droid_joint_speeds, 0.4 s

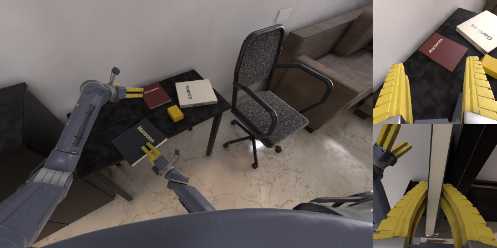R joints -5 -3 -34 88 -31 6 -68, 495 138 27, 80 59 0, 0 0 -100, 19. L joints 34 24 -25 91 55 -68 -162, 774 197 176, 73 -36 -59, -44 -90 0, 110. Camera 93 -10 736, 59 -8 -80, -14 -99 0

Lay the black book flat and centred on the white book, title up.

[0.16, 0.12, -0.25, 0.44, 0.23, -0.65, 0.27, 0.99, 0.00, 0.00, 0.00, 0.00, 0.00, 0.00, 0.00, 0.00]
